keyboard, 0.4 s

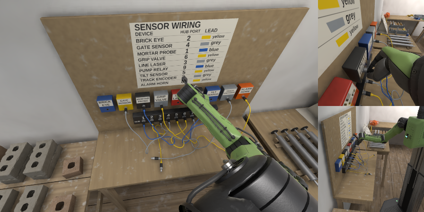R 201 559 566, -9 86 51, 100 7 6, 4, tips 13 34 124, 16 62 126, 6 45 63, -10 44 55. Base. Head -34 46. Camera 1625, 0 72 70, 100 0 0

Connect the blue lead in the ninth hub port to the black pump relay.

> z11 thumb 1 -9 0 index 0 6 -1 middle 0 -2 6 ring 0 -1 5
